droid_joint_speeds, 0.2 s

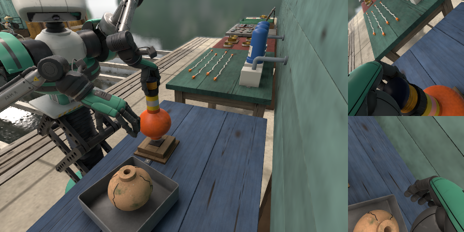R joints 61 57 -39 119 71 -79 15, 490 -168 1009, 1 1 -100, 82 57 1, 80, tips 15 -1 124, 21 95 126, 3 94 126, -12 95 121, -27 94 107. L joints 144 7 -128 100 122 -97 157, 425 79 1026, 0 1 -100, 1 -100 -1, 46, tips 16 -17 124, 20 -79 125, 3 -77 126, -12 -69 121, -27 -72 109. Torso joints 236. Base. Camera 868 -473 1335, -45 72 -53, 86 51 -3

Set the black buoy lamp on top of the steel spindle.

[-0.03, 0.01, -0.01, 0.00, -0.01, 0.02, 0.00, 0.17, 0.000, 0.000, 0.000, 0.000, 0.000, 0.000, 0.000, 0.000, 0.000, 0.000, 0.000, 0.000, 0.000, 0.000, 0.000, -0.02, 0.65, 0.39, 0.94, -1.25, 0.42, -1.15, 0.69, 0.005, -0.045, -0.005, 0.007, 0.016, 0.000, 0.004, 0.007, -0.002, 0.000, -0.010, 0.000, 0.000, -0.011, 0.000, 0.008, 0.000, 0.000, 0.00]
